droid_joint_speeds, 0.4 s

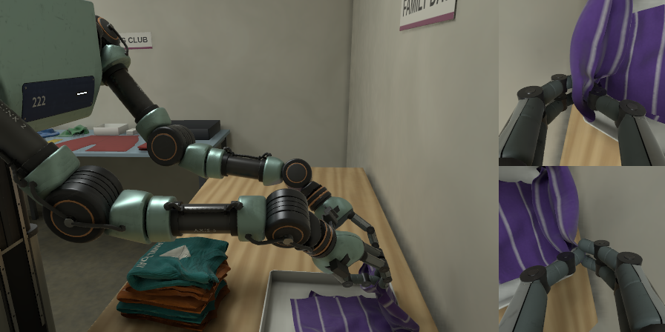R joints 30 -11 60 16 -45 -4, 727 -60 165, 67 36 -65, 73 -16 67, 0, tips 0 -5 145, 12 4 146, -12 6 147. L joints 33 -8 51 21 -40 -9, 735 77 137, 67 -36 -65, -73 -16 -67, 0, tips 0 3 142, 12 -6 145, -12 -6 145. Torso joints 856. Base. Camera 598 -707 565, -14 95 -28, 99 14 -3

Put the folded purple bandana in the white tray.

[-0.11, 0.02, 0.06, 0.00, -0.30, 0.04, 1.00, 0.000, 0.000, 0.000, 0.000, 0.000, 0.000, 0.000, 0.000, 0.000, -0.09, 0.01, 0.08, -0.05, -0.29, 0.09, 1.00, 0.000, 0.000, 0.000, 0.000, 0.000, 0.000, 0.000, 0.000, 0.000, 0.000, 0.000, 0.000, 0.000]
